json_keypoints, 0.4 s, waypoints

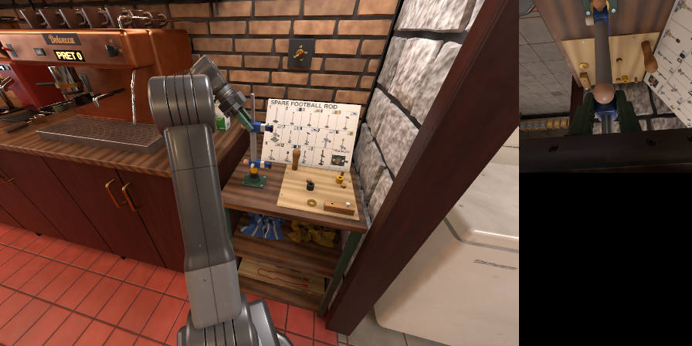R 571 -211 249, -34 -55 -77, 85 -53 0, 25. Base. Camera -84 -28 530, 77 -25 -59, -31 -95 0
{"arm": {"points": [612.3, -145.2, 340.4, 552.5, -198.9, 248.5, 590.4, -222.6, 248.6]}, "base": [0.0, 0.0, 0.000]}

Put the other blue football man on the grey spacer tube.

{"arm": {"points": [612.3, -146.5, 335.6, 547.2, -196.3, 243.4, 595.1, -226.7, 243.5]}}
